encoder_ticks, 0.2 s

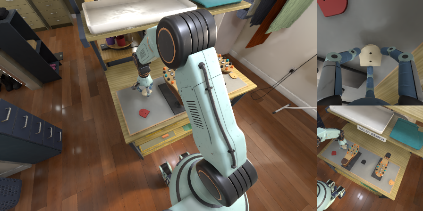R joints -5 34 92 -1 46 9, 526 51 61, 1 0 -100, 100 -5 1, 56, tips 0 -35 147, 31 19 146, -32 18 147. Torso joints 266. Base. Camera 37 181 661, 49 -22 -84, -41 -91 0
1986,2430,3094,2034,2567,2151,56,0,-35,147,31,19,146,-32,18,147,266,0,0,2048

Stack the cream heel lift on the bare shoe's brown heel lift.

2001,2350,3157,2035,2591,2027,41,0,-30,145,24,14,145,-26,15,145,266,0,0,2048
